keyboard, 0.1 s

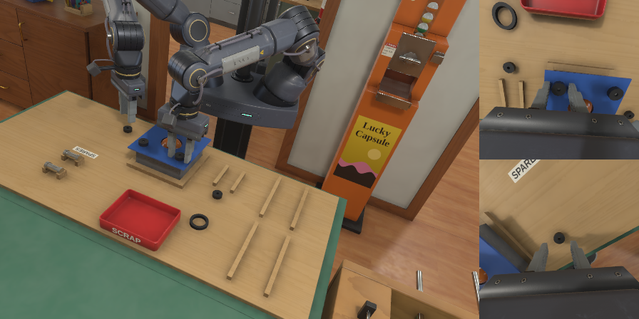R -219 560 898, 0 100 0, -62 0 78, 40. L -50 543 721, 0 100 0, -94 0 35, 33. Base. Camera 634, 11 59 80, 98 -18 0

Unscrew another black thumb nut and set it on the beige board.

L> r1 w1 e3 x33
